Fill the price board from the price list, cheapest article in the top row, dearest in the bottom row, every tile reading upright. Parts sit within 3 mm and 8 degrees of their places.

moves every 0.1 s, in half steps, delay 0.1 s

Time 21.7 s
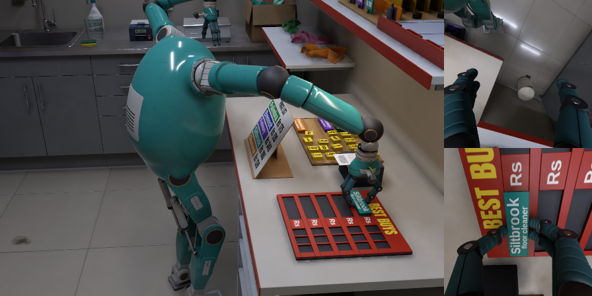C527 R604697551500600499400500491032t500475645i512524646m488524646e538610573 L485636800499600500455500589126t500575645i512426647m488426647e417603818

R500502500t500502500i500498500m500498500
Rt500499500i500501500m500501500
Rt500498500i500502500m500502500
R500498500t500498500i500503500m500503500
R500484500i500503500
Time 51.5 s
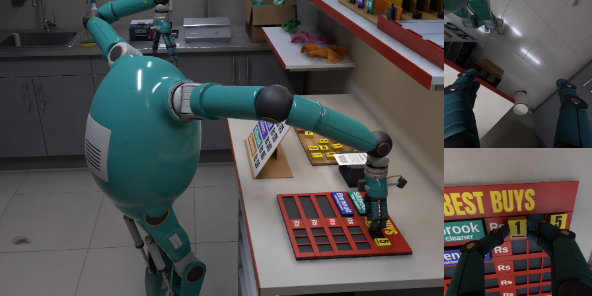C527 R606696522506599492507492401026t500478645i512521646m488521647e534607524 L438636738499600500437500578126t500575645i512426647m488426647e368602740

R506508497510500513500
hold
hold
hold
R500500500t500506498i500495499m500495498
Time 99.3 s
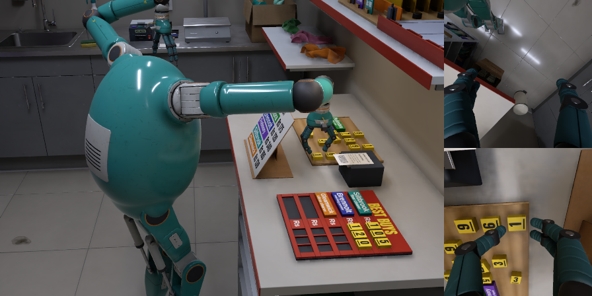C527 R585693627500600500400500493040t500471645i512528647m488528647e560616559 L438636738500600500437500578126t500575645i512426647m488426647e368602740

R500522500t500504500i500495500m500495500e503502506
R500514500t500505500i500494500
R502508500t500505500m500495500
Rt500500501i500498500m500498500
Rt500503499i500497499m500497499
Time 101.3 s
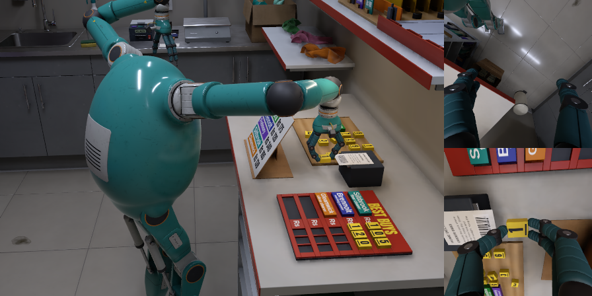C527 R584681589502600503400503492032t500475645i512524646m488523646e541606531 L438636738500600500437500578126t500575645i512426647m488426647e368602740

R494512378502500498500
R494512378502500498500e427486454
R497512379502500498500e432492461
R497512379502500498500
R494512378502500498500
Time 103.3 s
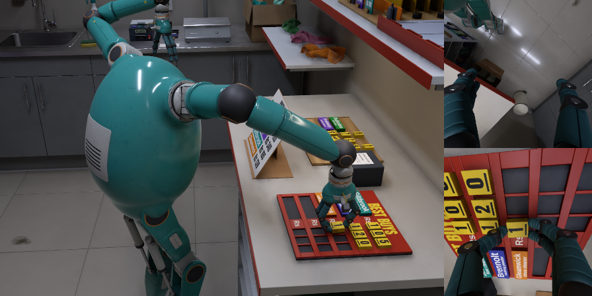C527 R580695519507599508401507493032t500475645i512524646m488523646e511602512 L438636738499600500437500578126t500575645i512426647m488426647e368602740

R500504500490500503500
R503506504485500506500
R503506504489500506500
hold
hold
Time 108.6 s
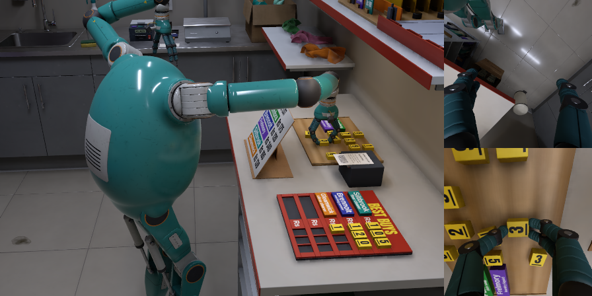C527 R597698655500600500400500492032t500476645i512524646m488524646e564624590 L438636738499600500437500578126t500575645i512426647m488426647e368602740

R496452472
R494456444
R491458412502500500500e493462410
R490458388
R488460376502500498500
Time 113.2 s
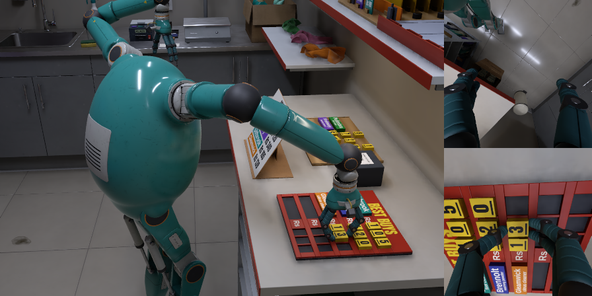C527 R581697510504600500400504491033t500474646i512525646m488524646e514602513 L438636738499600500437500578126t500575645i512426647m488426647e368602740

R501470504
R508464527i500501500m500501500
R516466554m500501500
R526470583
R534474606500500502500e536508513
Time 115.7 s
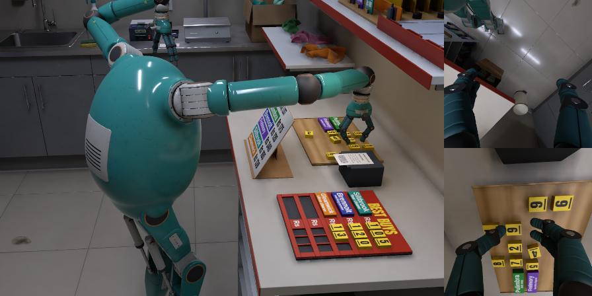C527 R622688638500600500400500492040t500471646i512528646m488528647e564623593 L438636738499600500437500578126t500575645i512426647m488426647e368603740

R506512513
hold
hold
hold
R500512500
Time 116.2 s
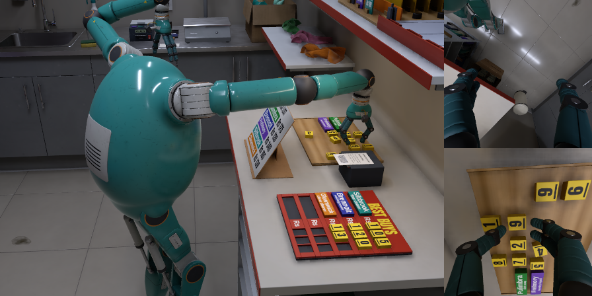C527 R623692643500600501400500492040t500471646i512528646m488528647e563626601 L438636738499600500437500578126t500575645i512426647m488426647e368603740

R500522500
R502526500498500500500
R502522498t500505499i500496500m500496500
R500516500t500506499m500495500
R502510500t500506500i500496500
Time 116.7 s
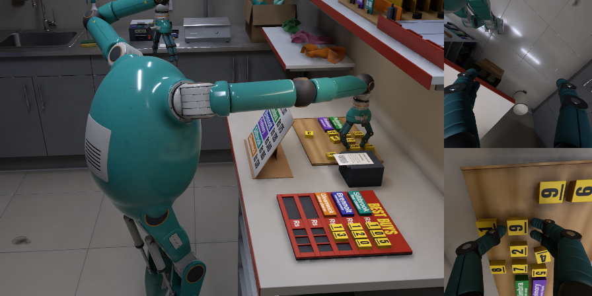C527 R624697643500600500400500492038t500472646i512528646m488528646e563629602 L438636738499600500437500578126t500575645i512426647m488426647e368603740

Rt500499500i500499500m500500501
Rt500502499i500498499m500498499
Rt500506498i500496499m500495498
Rt500509497i500494499m500493498
hold
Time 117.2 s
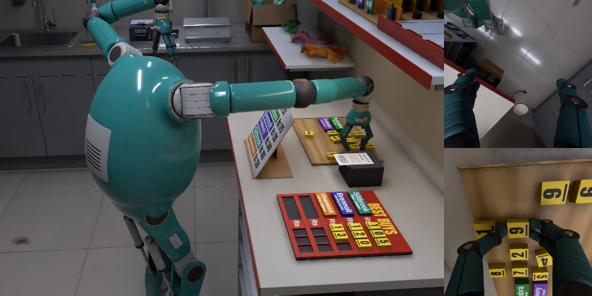C527 R624698643500600500400500492033t500475645i512525646m488525646e562630603 L438636738499600500437500578126t500575645i512426647m488426647e368603740

Ri500494499
R500496500t500508498
R500480500
R499462496
R493456477
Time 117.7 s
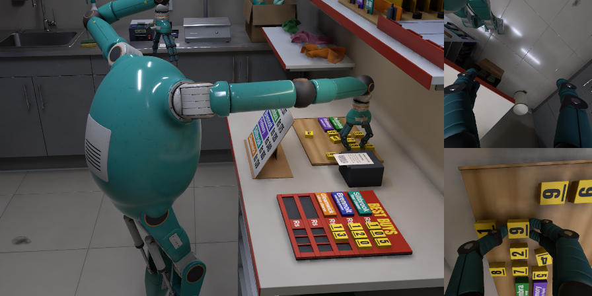C527 R624696643500600500400500492032t500476645i512525646m488525646e562629602 L438636738499600500437500578126t500575645i512426647m488426647e368603740

R485456450502500498500
R479450422
R474444405
R469444397502500500500e482450379
R468450393e471454381
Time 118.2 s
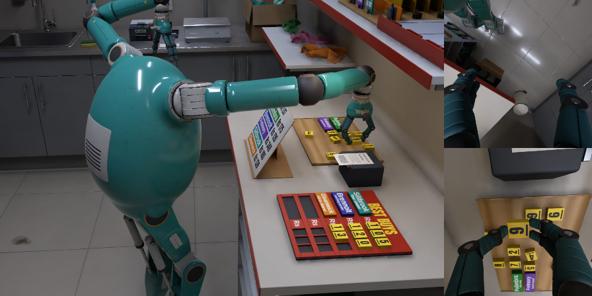C527 R620683628502600501400502492032t500476645i512525646m488525646e564618578 L438636738500600500437500578126t500575645i512426647m488426647e368603740

R467466386502500500500
R465490382
R467496382502500500500
R467500382502500500500
R464502380502500500500
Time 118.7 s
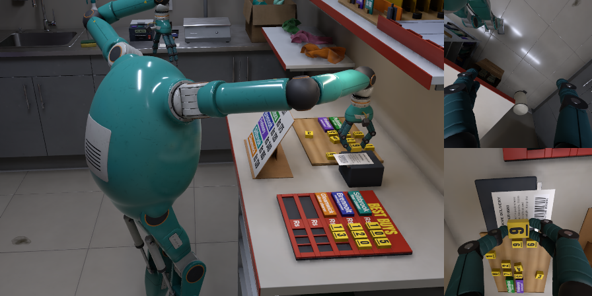C527 R611676601503600502400503492032t500476645i512525646m488525646e553609547 L438636738499600500437500578126t500575645i512426647m488426647e368602740

R464504380
R467510382502500500500
R467516382
R467520382502500500500
R467520384502500498500
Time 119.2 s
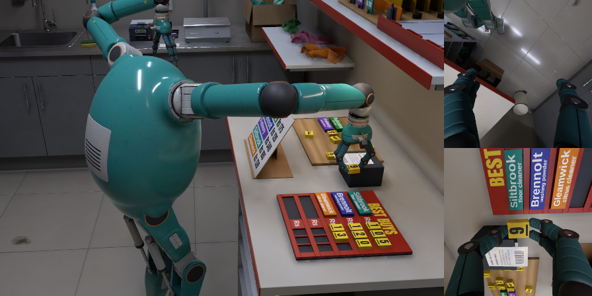C527 R601678565504600504400504492032t500476645i512525646m488525646e535605525 L438636738500600500437500578126t500575645i512426647m488426647e368602740

R465520384e435488459
R465520382502500500500e441492466
R467520384502500500500e445494472
R467520382500500498500
R469518383502500498500
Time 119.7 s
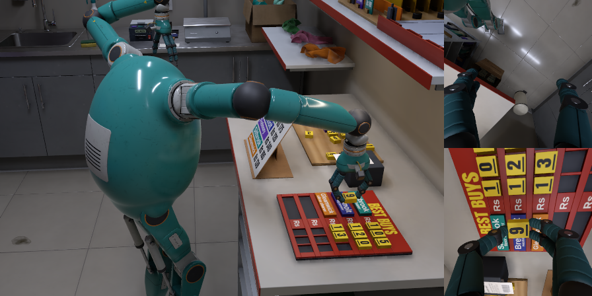C527 R591683533505600506400506492032t500476645i512525646m488525646e518602515 L438636738499600499437500578126t500575645i512426647m488426647e368602740

R467522386502500498500
R474522403
R479524424
R487524449500500500500e495512495
R492520471
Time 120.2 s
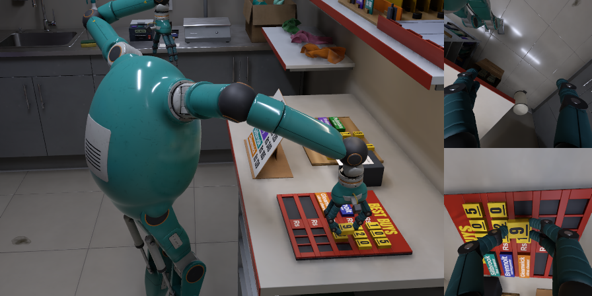C527 R583689505507599507401508492032t500476645i512525646m488525646e511602512 L438636738499600500437500578126t500575645i512426647m488426647e368602740

R496512486
hold
hold
hold
R502512500498500500500
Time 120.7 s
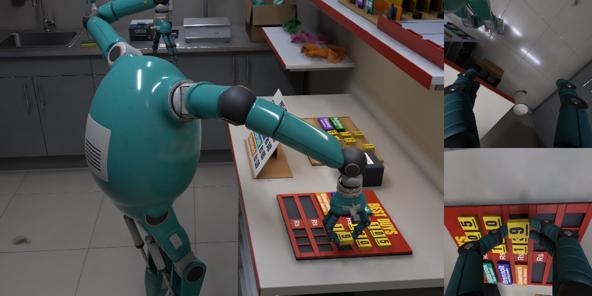C527 R582692501507599508401508492032t500476645i512525646m488525646e511603511 L438636738499600500437500578126t500575645i512426647m488426647e368602740

R502522500494500501500
R502520500
R500514500
R498508498
R497504496498500500500
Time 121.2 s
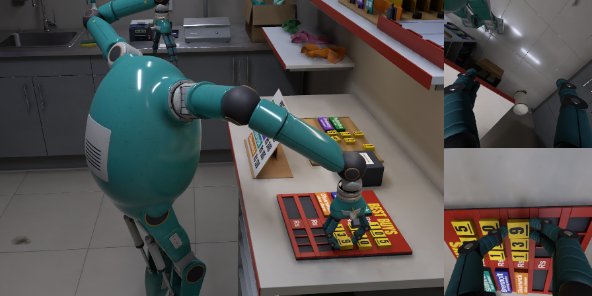C527 R582696501507600505401507492032t500476645i512525646m488525646e513603512 L438636738499600500437500578126t500575645i512426647m488426647e368602740

R500504500490500503500
R503504504485500508500
R502504502489500506500
hold
hold
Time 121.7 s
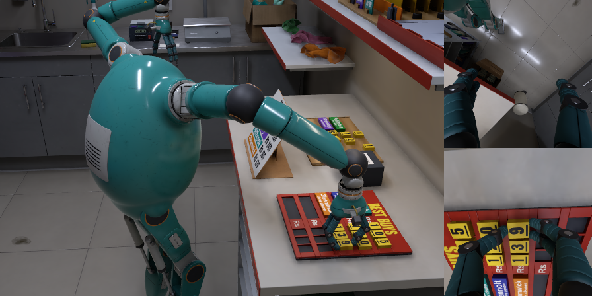C527 R582697501503600497400503492032t500476645i512525646m488525646e516603513 L438636738499600500437500578126t500575645i512426647m488426647e368602740

Rt500505499i500495499m500495499
R500502500t500502500i500498500m500498500
Rt500499500i500501500m500501500
R500498500t500498500i500502500m500503500
R500482500t500498499i500503500
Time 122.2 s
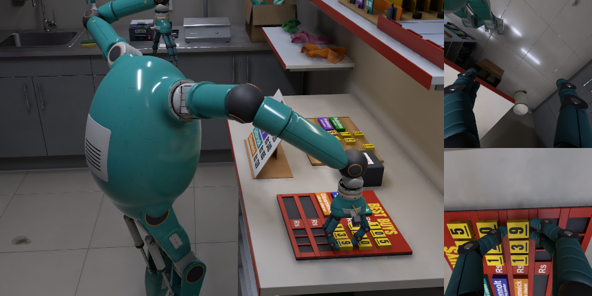C527 R582697501503600497400503492034t500475645i512526647m488525646e516603513 L438636738499600500437500578126t500575645i512426647m488426647e368602740

R501466504m500502500
R498462529t500498500i500501500
R498466559500498502500
R501474591500496502500t500498501
R503480615500494502500e502498502
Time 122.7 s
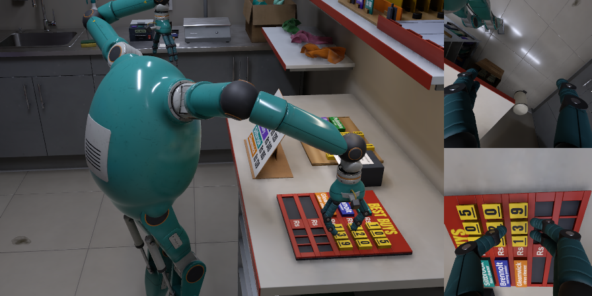C527 R582688509503600497400502491039t500472645i512528647m488528646e512600513 L438636738499600500437500578126t500575645i512426647m488426647e368602740

R500486627500494500500e511504504
R501488631500494500500
R501490631502494502500
R501490631502494502500
R501492629502494502500
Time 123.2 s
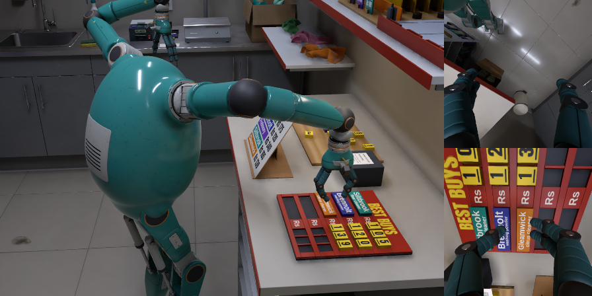C527 R583685541503600497401502486040t500471646i512528647m488528646e517600515 L438636738499600500437500578126t500575645i512426647m488426647e368603740

R501490629502494500500
R501490631502494500500
R501490631500494502500
R501490631500494502500
R501490631502494500500
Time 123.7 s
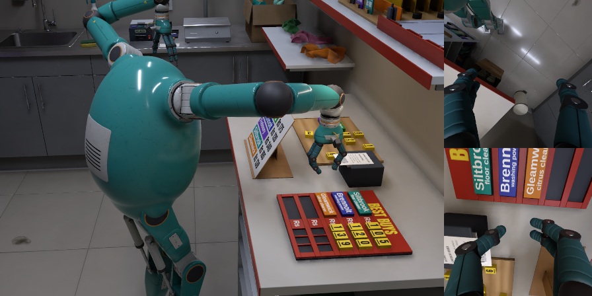C527 R583683577502600498402501480040t500471646i512528647m488528646e534604525 L438636738499600500437500578126t500575645i512426647m488426647e368603740

R501494629502492500500e574520576
R503498631e569512587
R503502631500494500500e564514596
R501510631500492502500
R501506631502494502500
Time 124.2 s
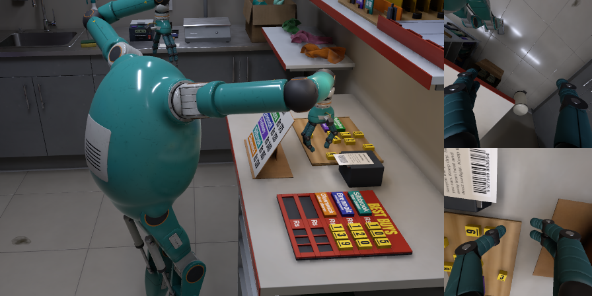C527 R584682616501600498404501474040t500471646i512528647m488528646e553610547 L438636738499600500437500578126t500575645i512426647m488426647e368602740

R501508631502494500500
R501510629502494500500
R501510629502494500500
R501508631502494500500
R501508631500494500500
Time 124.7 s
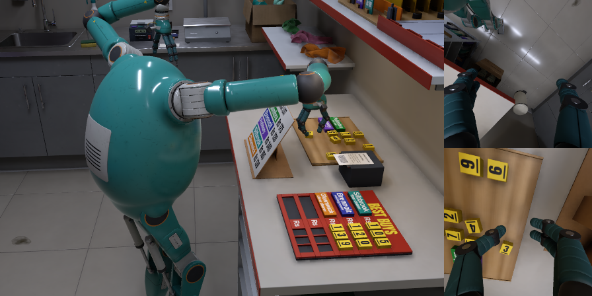C527 R584685652500600499405500468040t500471646i512528647m488528646e564616578 L438636738499600500437500578126t500575645i512426647m488426647e368602740

R501510631500494500500
R500510627502494500500
R500508611502494498500
R501506589502496498500
R503504562
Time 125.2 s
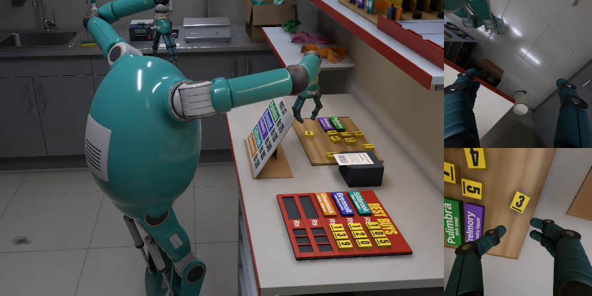C527 R584687685499600499407499463040t500471646i512528647m488528646e559622613 L438636738499600500437500578126t500575645i512426647m488426647e368602740

R502502538502498500500
R501502518
hold
hold
hold
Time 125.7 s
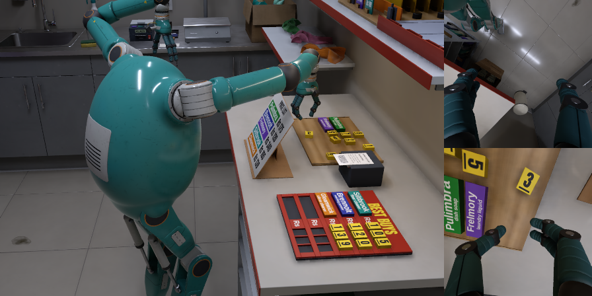C527 R585687692499600500407500462040t500471646i512528647m488528646e553624625 L438636738499600500437500578126t500575645i512426647m488426647e368602740

hold
B501501499
B504505495
B510512487
B517520477
B522526470
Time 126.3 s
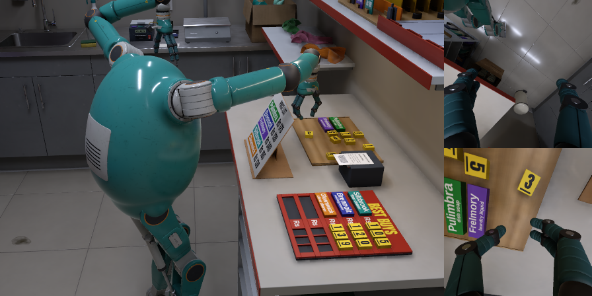C527 R586687692500600501407500464040t500471646i512528647m488528646e553624626 L440636740500600500439500579126t500575645i512426647m488426647e370602745

B525529467
B525528467
B522525471
B517520477
B510512486
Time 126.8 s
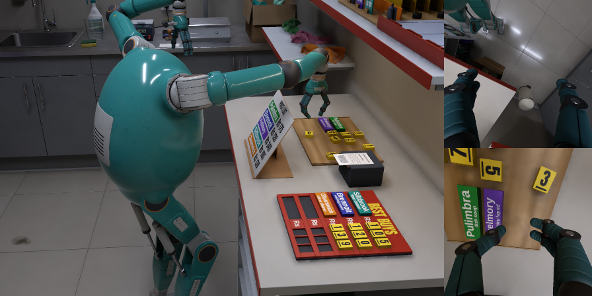C527 R594687694500600500403500474040t500471646i512528647m488528646e554624631 L454636758499600500447500585126t500575645i512426647m488426647e386602771

B505505493
B509506492
B521513483
B534521473
B543526467
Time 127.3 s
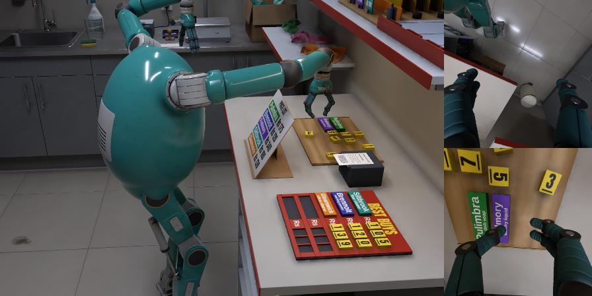C527 R599686693500600501402500480040t500471646i512528647m488528646e557624634 L463635765500600500453500588126t500575645i512426647m488426647e395602782

B545528465
B542526467
B533520473
B520513483
hold
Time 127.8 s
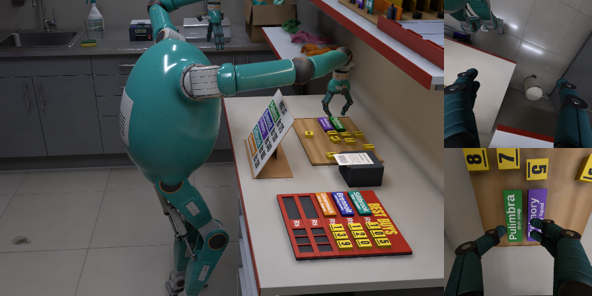C527 R617688698500600500400500491040t500471646i512528647m488528646e567624642 L490636784499600500463500593126t500575645i512426647m488426647e425602809

hold
hold
hold
hold
hold
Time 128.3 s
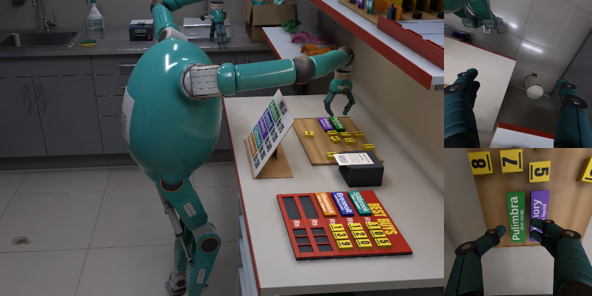C527 R618687697500600501400500493040t500471646i512528647m488528646e568624643 L493636786500600500465500594126t500575645i512426647m488426647e428602810

hold
hold
hold
hold
R503514501
